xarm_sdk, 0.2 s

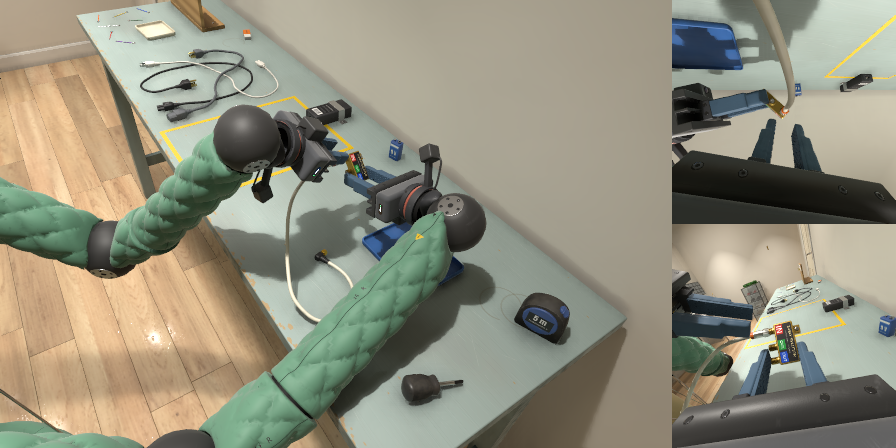R 919 33 123, -30 94 -19, 95 28 -10, 37. L 874 50 176, 78 36 -51, -25 93 27, 23. Camera 602 -549 631, 31 66 -69, 92 -39 4
right.set_servo_cartesian([918.6, 32.6, 123.4, -151.1, -77.6, 78.3])
right.set_gripper_position(287)
left.set_servo_cartesian([874.4, 50.4, 176.4, 151.7, 54.7, 171.2])
left.set_gripper_position(181)

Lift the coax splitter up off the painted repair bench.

right.set_servo_cartesian([918.7, 33.8, 123.7, -150.8, -77.6, 78.0])
right.set_gripper_position(0)
left.set_servo_cartesian([874.5, 51.6, 175.7, 151.6, 54.7, 171.1])
